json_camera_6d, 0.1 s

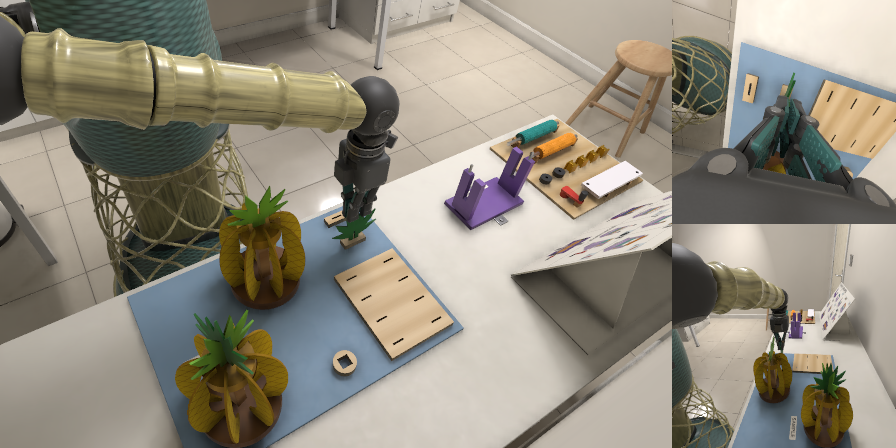R 40 -29 883, -5 65 76, 52 67 -53, 3. Camera 760, 5 -64 -76
{"arm": {"position": [0.040, -0.029, 0.883], "rotation": [0.852, -0.369, 0.372, 0.521, 0.668, -0.531], "gripper": 0.003}}

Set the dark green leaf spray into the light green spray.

{"arm": {"position": [0.034, -0.050, 0.854], "rotation": [0.886, -0.321, 0.334, 0.460, 0.693, -0.555], "gripper": 0.000}}
